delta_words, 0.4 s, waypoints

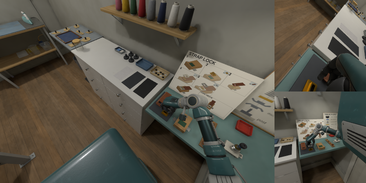R 186 608 316, -2 100 2, -79 -2 61, 17, tips 15 25 124, 16 69 125, 6 43 73, -10 40 65, -22 39 59. Base. Camera 656, 0 79 61, 100 0 0

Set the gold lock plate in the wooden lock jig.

R right 1 down 23 near 1 tipaway 0 open 5t500497500i500503500m500500501r500500501l500500501 B500500500
